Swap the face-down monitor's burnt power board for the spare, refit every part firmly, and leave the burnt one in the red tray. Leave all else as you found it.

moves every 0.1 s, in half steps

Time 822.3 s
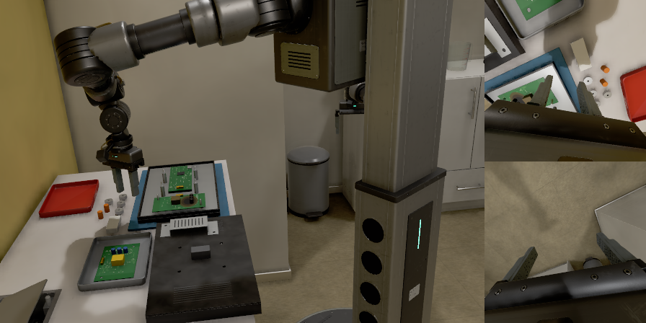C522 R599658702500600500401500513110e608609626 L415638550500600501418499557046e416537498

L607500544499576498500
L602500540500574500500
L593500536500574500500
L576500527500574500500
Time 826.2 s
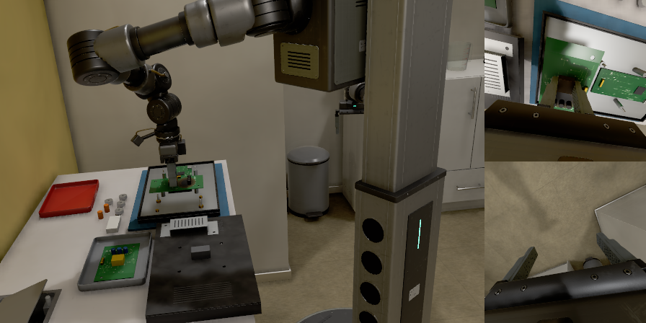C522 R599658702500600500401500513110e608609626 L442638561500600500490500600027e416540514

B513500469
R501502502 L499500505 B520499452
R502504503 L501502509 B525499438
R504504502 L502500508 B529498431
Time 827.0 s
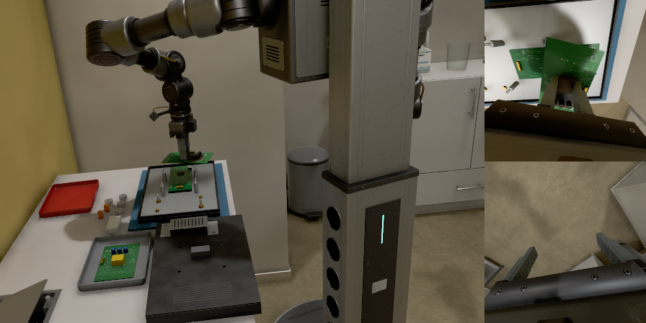C522 R637658702500600500410500543110e623609626 L445638615500600500521500598027e406541578

R499498498 L500498496502500499500 B510500479
hold
R497496499 L498498492
hold
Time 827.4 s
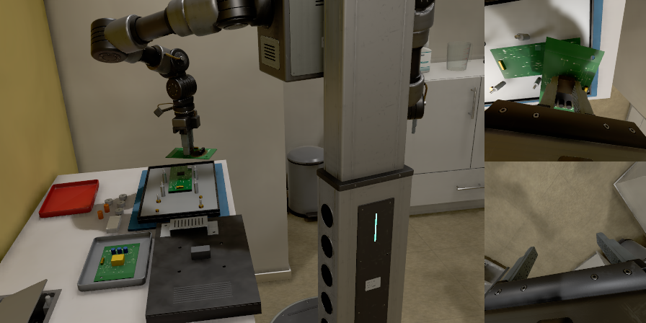C522 R641658701500600500411500546110e624609626 L446638621500600500524500597027e406540586

hold
hold
hold
hold
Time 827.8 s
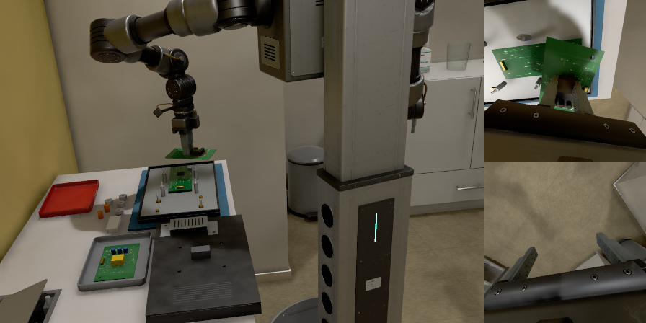C522 R641658701500600500411500546110e624609626 L446638621500600500524500597027e405540585

hold
L476500491500512500500
L450500483500526500500
L419500473500534500500
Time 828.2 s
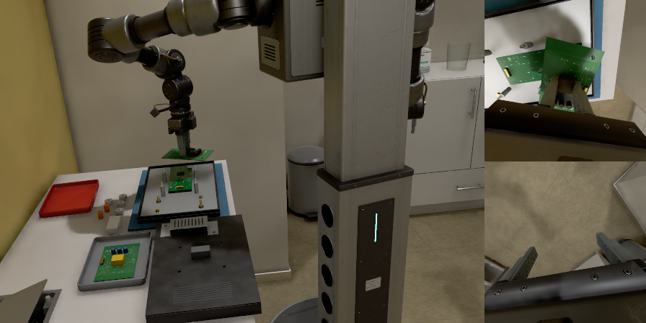C522 R641658701500600500411500546110e624609626 L442638619500600500532500595027e404540582

L402498467500534500500
L388498464500534500500
L385498463501534502500
L385500463501534502500
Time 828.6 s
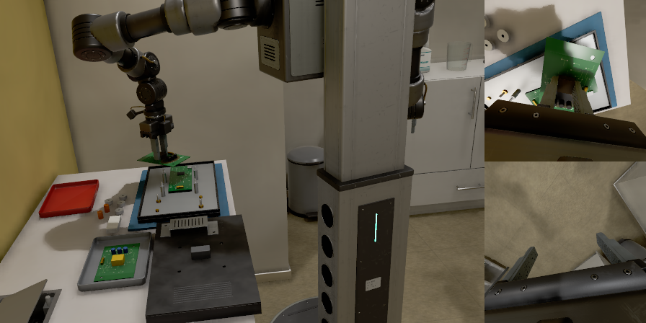C522 R641658701500600500411500546110e624609626 L422638613500600500552500585027e400535567

L384500461501534502500e490478443
L384498461500536500500e492478451
L383498462500536500500e495482456
L385498463500534500500e498488464
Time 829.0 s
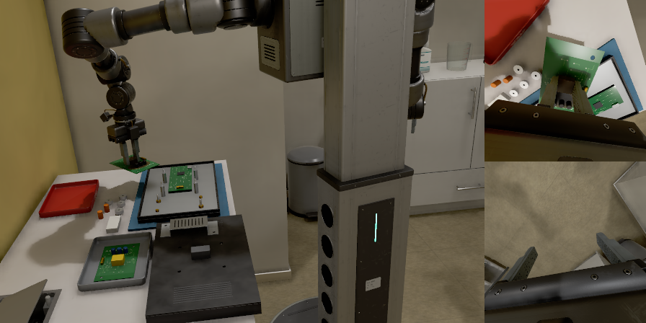C522 R641658701500600500411500546110e624609626 L400638605501600500571500571027e398532557

L385500463501534502500e498488478
L385500463501536502500e498494489
L385498463501536502500
L384500461500534500500
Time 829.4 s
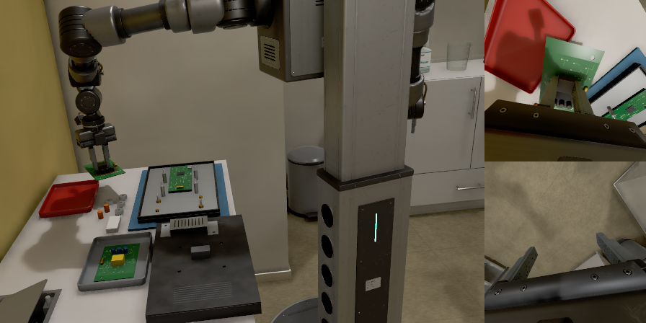C522 R641658701500600500411500546110e624609626 L378638598500600500585499552027e398530554

L388502464500534500500
L399518467499534503500
L415532474499536503500
L443546482499536503500
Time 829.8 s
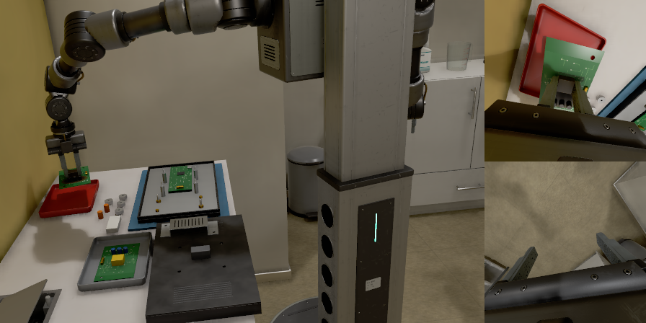C522 R641658701500600500411500546110e624609626 L358641591501600500595499532027e399535561

L469546490501534502500
L491532496501522502500
hold
hold
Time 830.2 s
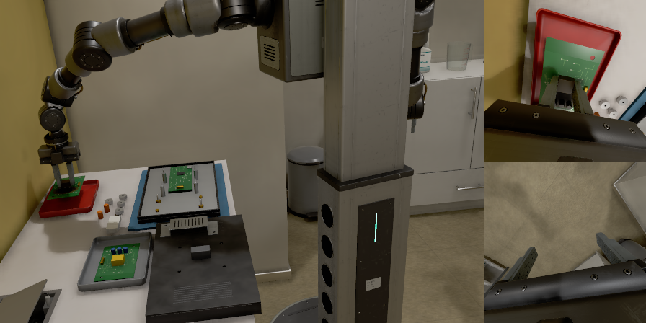C522 R641658701500600500411500546110e624609626 L354648590500600501599500516027e401541566

hold
hold
hold
hold
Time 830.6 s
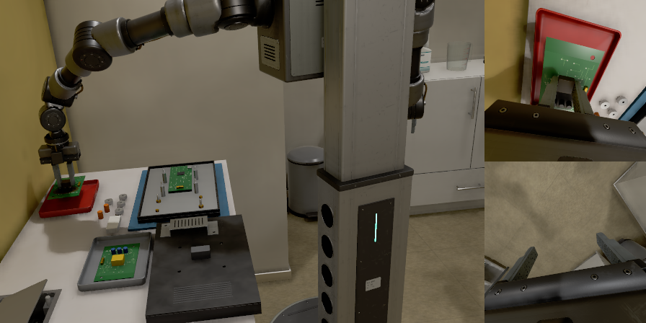C522 R641658701500600500411500546110e624609626 L354648590500600501599500516027e401541566

L501500502
hold
hold
hold
L501516502497498499500
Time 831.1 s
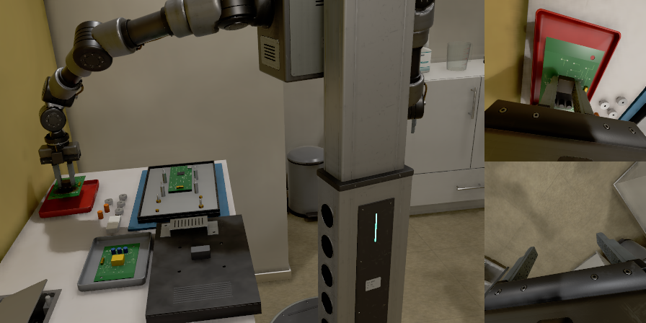C522 R641658701500600500411500546110e624609626 L354648590500600501599500516027e401541566

L505534504
L506544506
L502542503500498500500
L500534500
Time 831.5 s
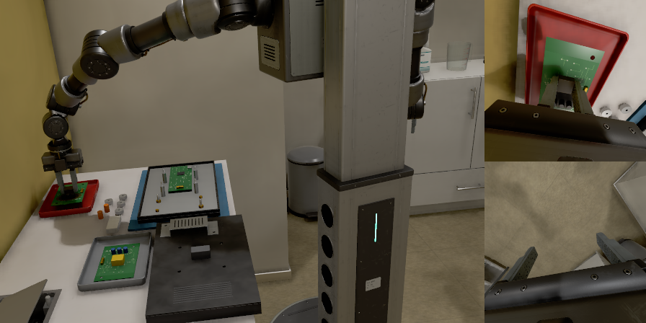C522 R641658701500600500411500546110e624609626 L354655591500600500598500518027e404548571

L501526497
L502514499
hold
hold
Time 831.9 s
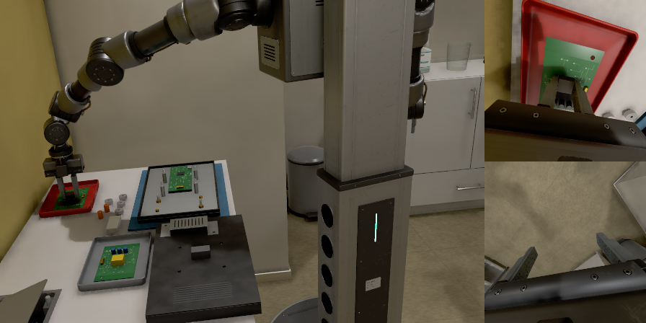C522 R641658701500600500411500546110e624609626 L354659591500600500598500518027e405552573

hold
L499500498
L499502498
L500506500
L500510500
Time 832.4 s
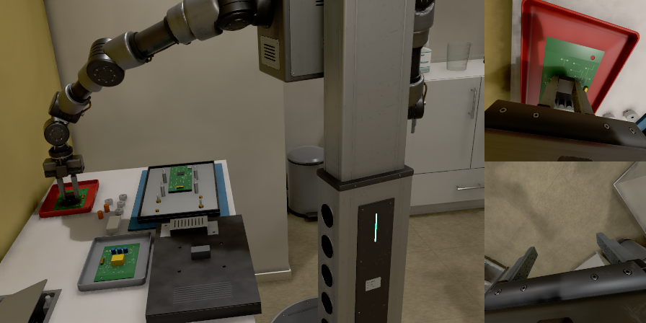C522 R641658701500600500411500546110e624609626 L354659591500600500598500518027e406553573

L502498499
hold
hold
hold
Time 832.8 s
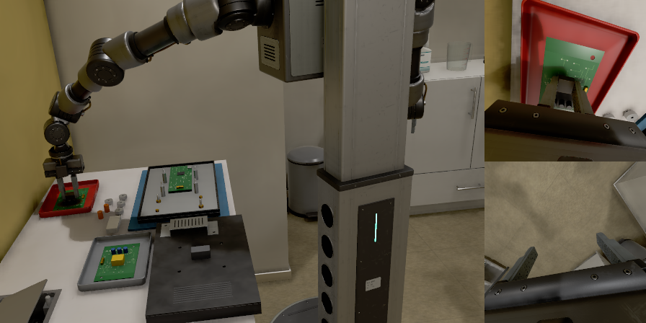C522 R641658701500600500411500546110e624609626 L354659591500600500598500518027e405553573

hold
hold
L498500501500500500519
hold
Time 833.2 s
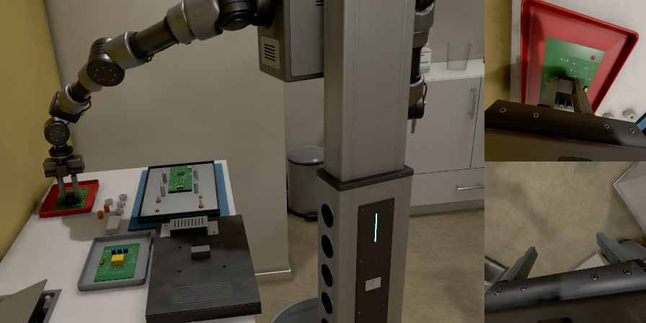C522 R641658701500600500411500546110e624609626 L354659591500600500598500518027e406553573

hold
hold
L502494499
L502478499
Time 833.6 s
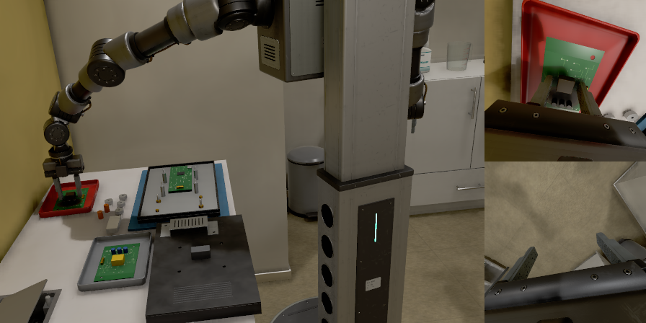C522 R641658701500600500411500546110e624609626 L354659591500600500598500518046e406553573

L500454500
L501430502
L500416500
L502418499500500500500
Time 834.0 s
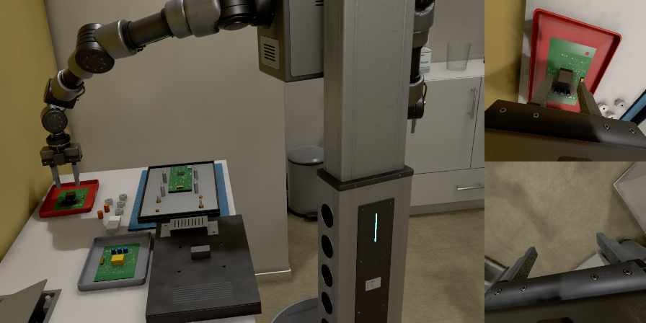C522 R641658701500600500411500546110e624609626 L354647591500600500598500518046e401541567

L500432500
L501460502
hold
hold
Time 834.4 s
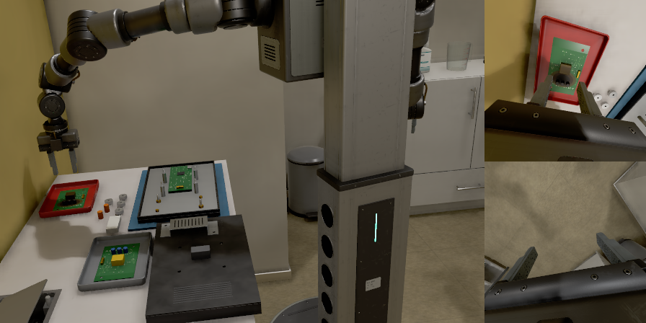C522 R641658701500600500411500546110e624609626 L354638591500600500598500518046e399534563

hold
B500500494
B500500480
R502500499 B500500461
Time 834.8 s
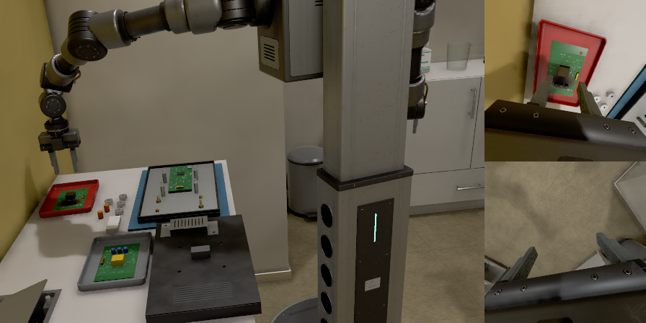C522 R644658699500600500412500548110e626609625 L355638595500600500599500516046e399534566

R504502500 L503498505 B500500446
B500500438
R504502500 L503498505 B500500439
B500500448
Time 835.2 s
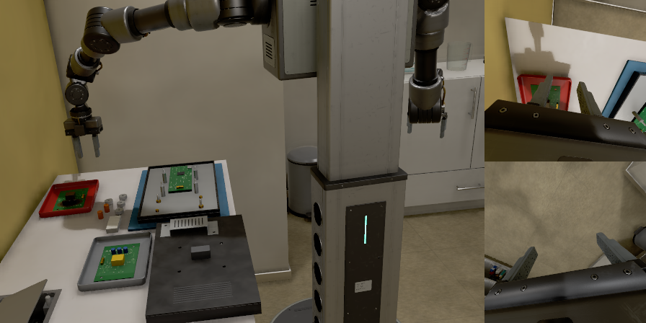C522 R666658683500600500421500562110e636609613 L364638629500600500600500499046e403534593

R499498498 L498500497 B500500463
R496498500 B500500482
L497502495
R497498502 L497502495 B501500499
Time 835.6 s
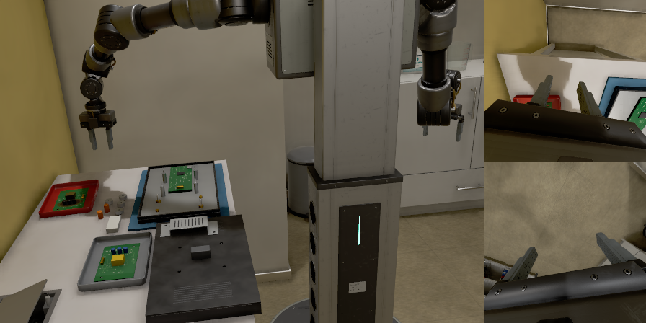C522 R675658675500600500426500567110e639609607 L369638642500600500600500493046e405534603

B501500497
B500500494
B500500492
B500500491
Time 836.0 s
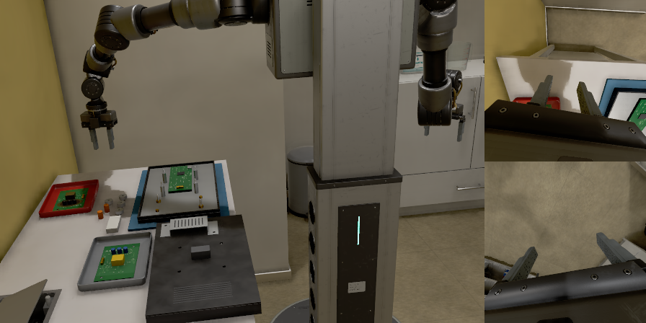C522 R676658674500600500427500568110e640609607 L370638644500600500600500491046e406534605

B500500490
B500500488
B500500486
B500500485
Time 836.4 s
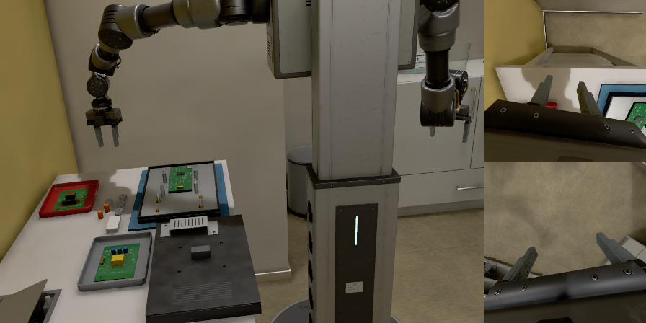C522 R680658670500600500429500570110e642609604 L373638650500600500599500488046e407534610

B500500484
B500500484
B500500483
B500500482
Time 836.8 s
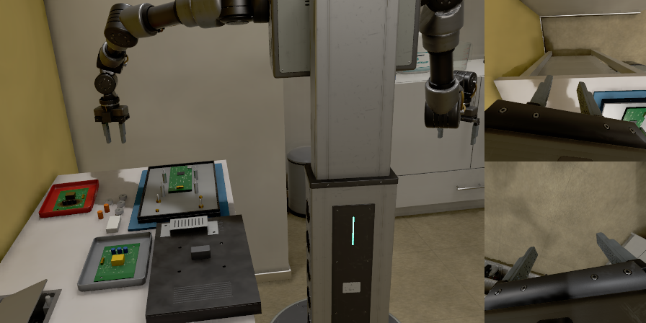C522 R685658664500600500432500574110e644609600 L378638659500600500599500483046e410534617

B500500481
B500500481
B500500482
B500500482
